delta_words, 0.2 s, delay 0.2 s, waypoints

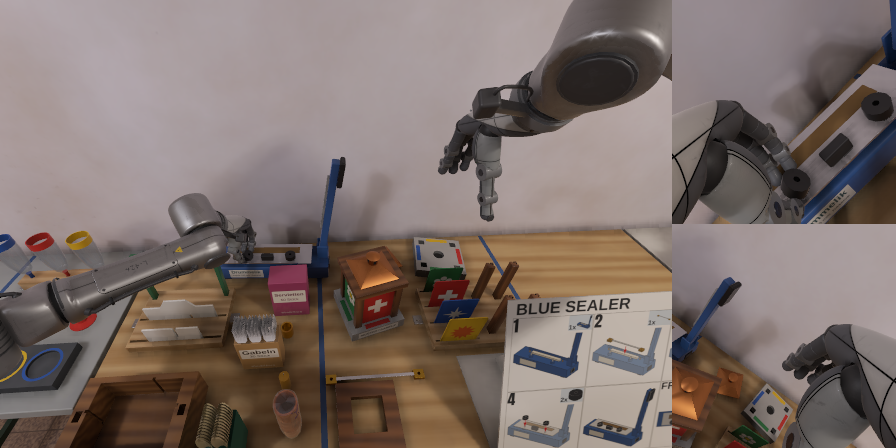R 192 258 389, 0 100 0, -10 0 100, 104, tips 9 -10 133, 25 112 135, 7 113 135, -11 113 131. L -240 584 566, -1 100 -1, -18 -1 -98, 24, tips 16 -32 134, 25 -74 135, 6 -70 135, -11 -46 60. Base. Head -6 40. Camera 668, 0 65 76, 100 0 0

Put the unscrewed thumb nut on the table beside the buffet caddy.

R right 0 L left 2 up 2 away 2 cw 43 open 7t500504500i500498500m501496500r500503507 B500500500
